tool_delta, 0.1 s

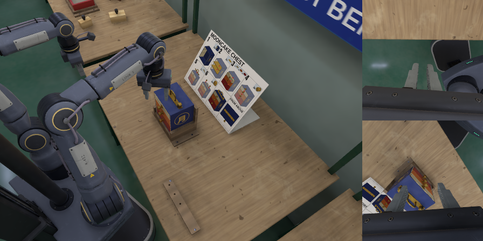R -87 709 602, 0 100 0, -100 0 8, 60. L -420 763 786, 0 100 0, 43 0 -90, 16. Base. Camera 1023, 0 82 57, 100 0 0

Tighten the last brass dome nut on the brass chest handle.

done
